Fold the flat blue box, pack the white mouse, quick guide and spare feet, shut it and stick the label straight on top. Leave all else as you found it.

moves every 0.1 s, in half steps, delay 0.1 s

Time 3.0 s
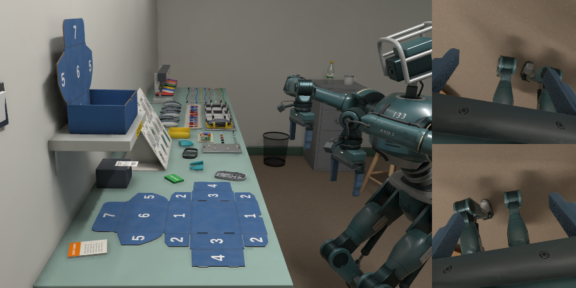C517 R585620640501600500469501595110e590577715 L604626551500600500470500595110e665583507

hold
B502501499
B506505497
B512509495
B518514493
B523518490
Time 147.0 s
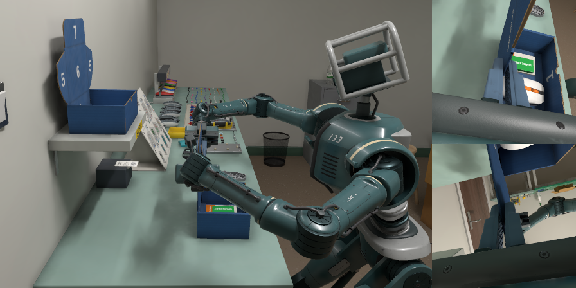C517 R493612567499547412600507503006e553589666 L495611527497546589600506500005e558603435

R532506498500500536500 L526506500500494536500
R530508498498500536500 L524508502500496538500
R530508498498498536500 L524512500500496538500
R530510498498498536500 L524514500500496538500
R530512498498500536500 L524516500500496538500
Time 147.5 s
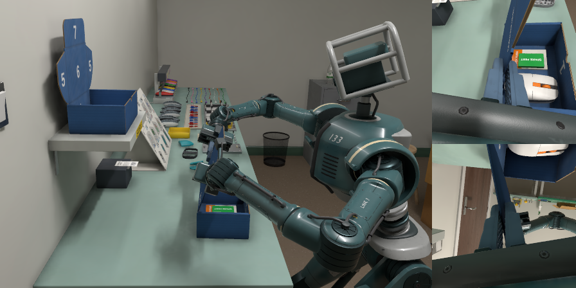C517 R501614567484544412592539502006e562592673 L502613527482543589592538501005e568606428

R530514498498500536500 L522518500500496536500
R528514496498498534500 L522518500500496536500e542504478
R528516496498498534500 L520520500500494536500e540500480
R526518496498498534500 L520522500500494536500
R526520496498498536500 L518526500500496536500
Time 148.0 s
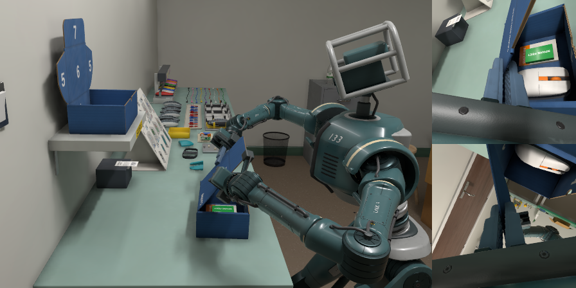C517 R507619567469536412574567502006e570595677 L509617527469534589575567501006e578608423

R524518496498498532510 L516524500500496534500
R516510498498500518500 L510516500500494522500
R506504508498500504500 L502508498
R500500544500502498500
R502498574502506494500
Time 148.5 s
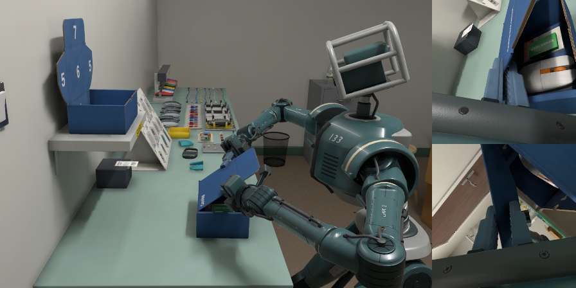C517 R511622569463529412561579501016e576598680 L512621527461527588560580502005e582609421

R510482560508506480500 L498502498
R516466526512506462500
R518454506516508450500
R522448498516508442500
R524446494516508440500e456460484
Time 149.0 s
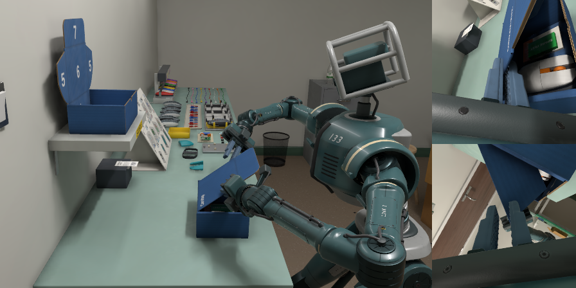C517 R515614579469548418581558504016e580593681 L512621527461527588560580502005e582610421

R526444492516508440500
R526446490518510440500
R528450486518508442484
R526464466520508464500
R522480442524508494500
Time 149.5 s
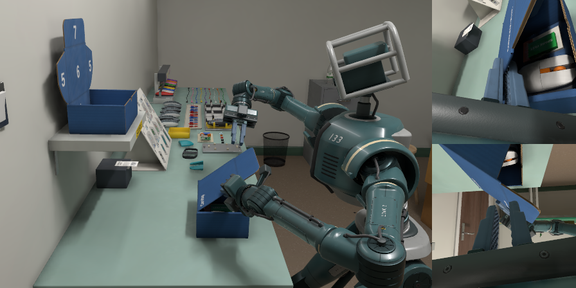C517 R522599576495570428600509502011e566581674 L512621527461527588560580502005e582609421

R518496422528506516500e446430444
R514506414528506526500
R512510412528506528500
R512510412528504528500
R516518420518502520500
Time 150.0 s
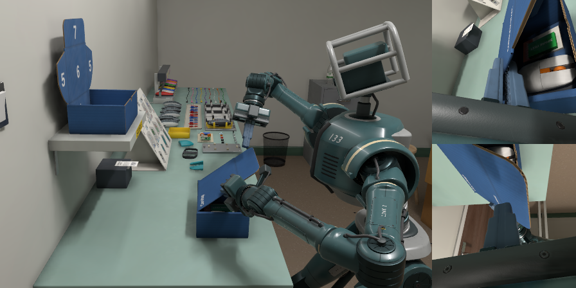C517 R527599554478583449597525500000e551561653 L512621527461527588560580502005e582609421

R522530432e472462428
R526548456e482482456
R526564478
R520576494
R510582498500500498500
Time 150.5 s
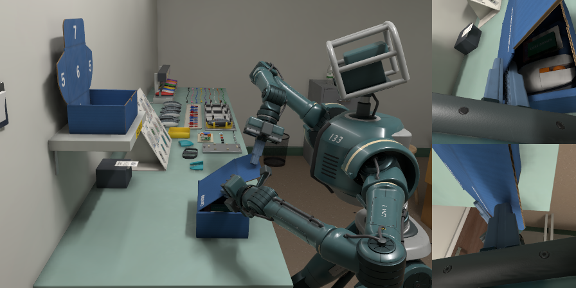C517 R533610542472584454595532501000e546557642 L512621527461528588559581501005e582610421

R488574498
R468564498
R468544500
R484522502 L498496500504498498500
hold
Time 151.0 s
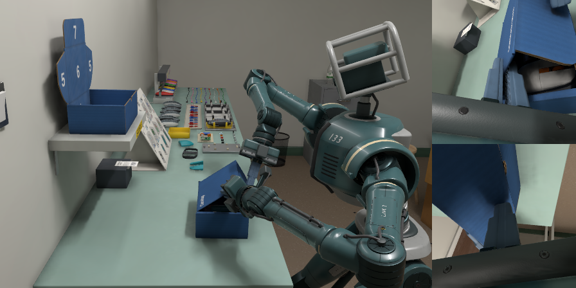C517 R529625541472584454595532501000e541563641 L512621527461528588559581501005e582609421

hold
R490514504500498498500
R484524506e496514504 L502500500504500500500
R488528504e496510500 L506506500504500508500
R496526502 L510514500504500516500
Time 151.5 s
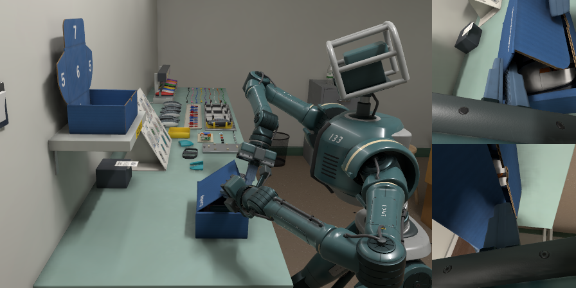C517 R527628542473584453595531502000e540565641 L512622527460527587558581501005e583610421

R500520502 L510516502502502520500
R500516502 L510516502502502518500
R506510502 L510516502502502516500
R510504502 L510518504500502514500
R510500502 L508518504500502514500
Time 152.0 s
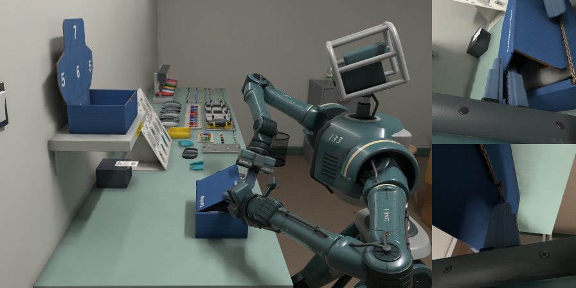C517 R528632542473585454595531502000e539566640 L513625526455518588542591502005e587614421

R512498504498500498500 L508518504500502512500
R514488514486496484500
R514476526472494470500 L504508502502502500500
R512468532464494462500
R506462526464494464500
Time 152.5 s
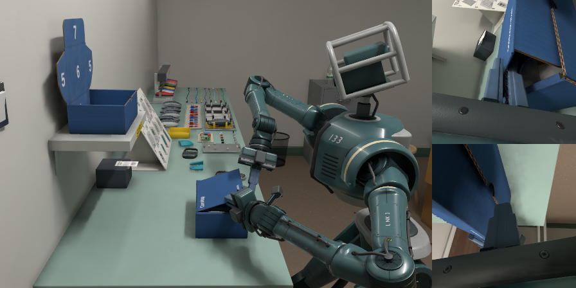C517 R531629546487581442599517501000e546574655 L514627527454515587534594502005e589617421

R492452520474496474500
R474448514486498486500
R450468506494498494500
R434494502498500498500
R452504500
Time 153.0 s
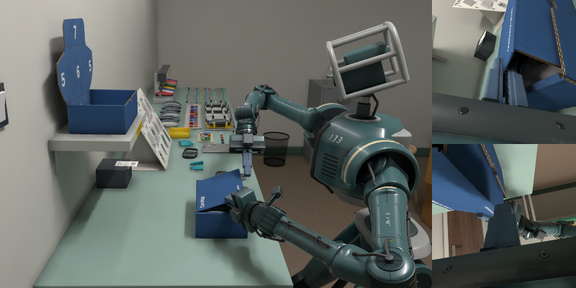C517 R524619550502570429600500503000e548581660 L514627527454514588534594502005e589617421

hold
hold
hold
R498516502500498500500 L502504500500502496511
R496528502500496500500 L502504498
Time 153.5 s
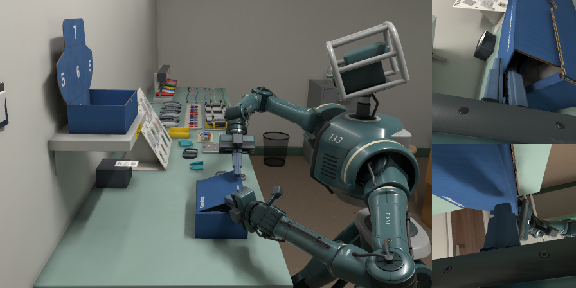C517 R520619550501570429600500502000e547583660 L514627527454515588534594502005e589617421

R498522502 L502502486
L502500472
L502500448
R500506502e500494498 L502500430
R506520502e500498500 L502500426e556490488
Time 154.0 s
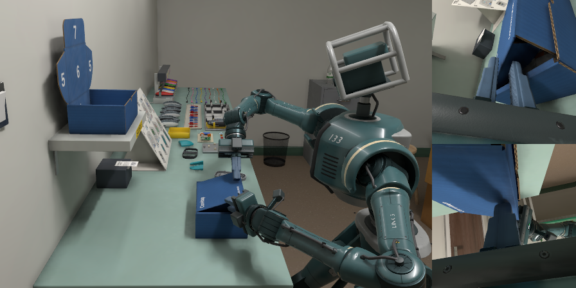C517 R520623550503570429600500504000e547584660 L515628518455515588535594502016e597617419

R512536500 L502500434e548498494
R514546500 L502500460
R512542500
R508534500
R502526500
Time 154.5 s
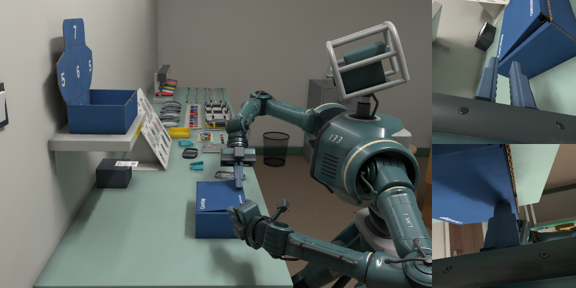C517 R523632550503571429600500504000e547587660 L516628507455515588535594502016e604616418

R500516500
hold
hold
R500484506 L498496498490494488484
R498464512 L496492496480486476500
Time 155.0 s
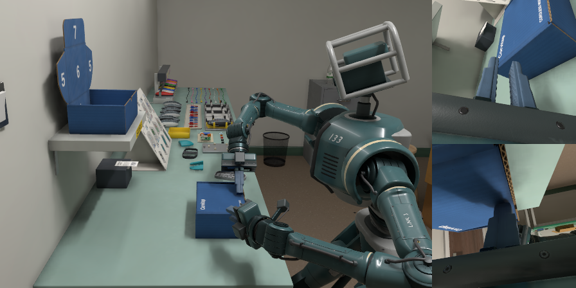C517 R523635550502571429600500504000e548587661 L516628507455516588536593502016e603613418

R498452516 L496486494476482472500
R498454514 L496488494476482472500
R500452512 L496488492476482470500
R498456512 L494488492476480468500
R498474508 L494486492472478464500
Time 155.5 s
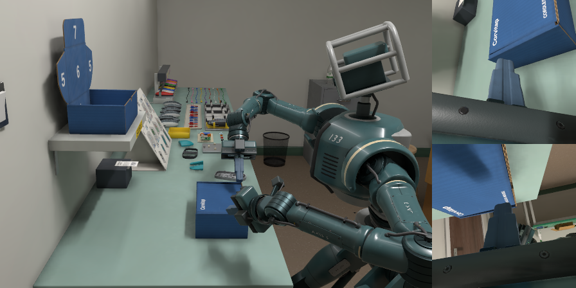C517 R523622554503571429600500504000e551584663 L515625506451547573560580489000e598605417

R500494504 L496484490466474458500
R500500500 L496480486464472456500
L500480486464472456500
L502480488464474456500
L504480488464474456500
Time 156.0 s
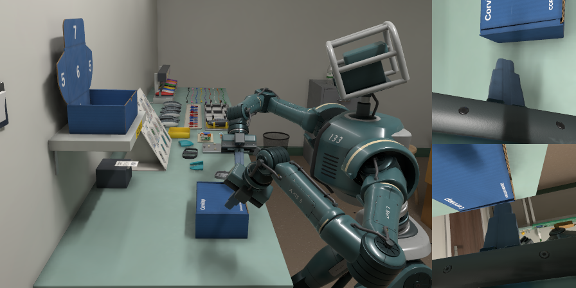C517 R522620555503571429600500504000e551584664 L514620503461582542587548487000e571608426

L506478488464476456500e408446556
L506476488462476456500e428424546
Re500502500 L506474486462474456500e442410546
Re502494500 L506476488466476460500e456416544
L504484492480486476500e478450526
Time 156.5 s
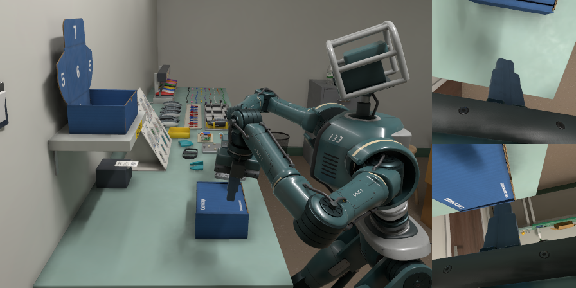C517 R522620555503571429600500504000e551583664 L515614499493600506600507500000e553589439

hold
hold
L500500500
B499499500
B495495500
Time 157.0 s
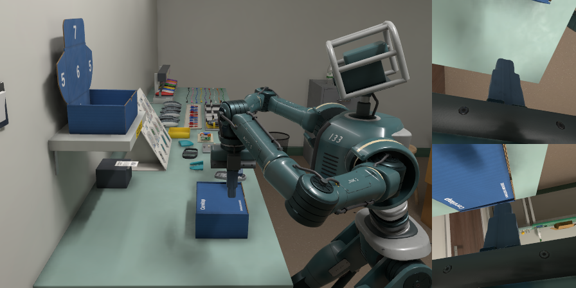C517 R522620555503571429600500504000e551582664 L516612499500600500600500504000e552587440

B489489501
B486486502
B488489502
hold
hold
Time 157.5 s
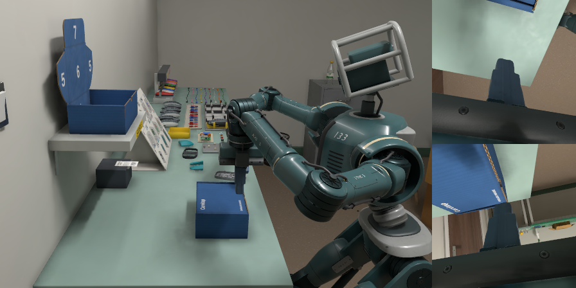C517 R528620560503570429600500504000e556583669 L521612504500600500600500504000e558587445

hold
hold
hold
hold
R458506526510506512532
R416512552520510526500
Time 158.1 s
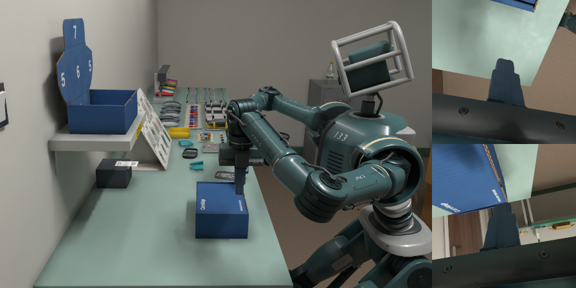C517 R527620560502571430600501504000e556582668 L521612503500600500600500504000e557587445

R398512564522512532500
R398512566522512532500
R398512566524514532500e504486500
R396512566524514532500e500484496
R398510564524514532500
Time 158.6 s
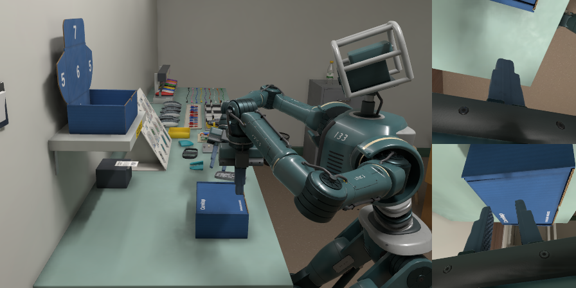C517 R500624577473580447595529496032e557579669 L521612503500600500600500504000e557587445

R398510564524514532500
R400508564524512532500
R400508566524512532500
R400508566522514532500e488498488
R400508564522514532500e484498484
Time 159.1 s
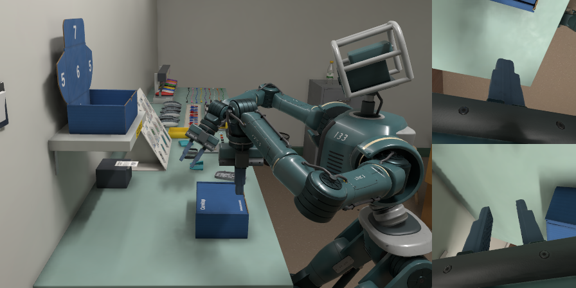C517 R473626594445578469582557495032e554579666 L521612503500600500600500504000e557587445

R400506564524512532500
R400506566524512532500
R400506566522514532500
R408506560522512530500
R442502536514508520500
